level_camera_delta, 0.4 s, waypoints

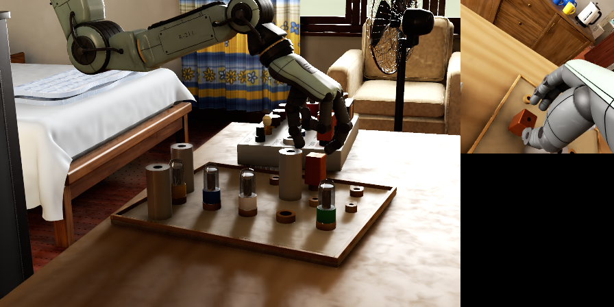R 151 332 1199, 0 100 0, 89 0 -46, 41, tips 19 26 149, 30 86 150, 8 87 150, -13 48 80. Camera 433, -1 28 96, 100 2 0

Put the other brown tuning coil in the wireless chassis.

R500531500500500499489t500505500i500494500m500495500r500500498
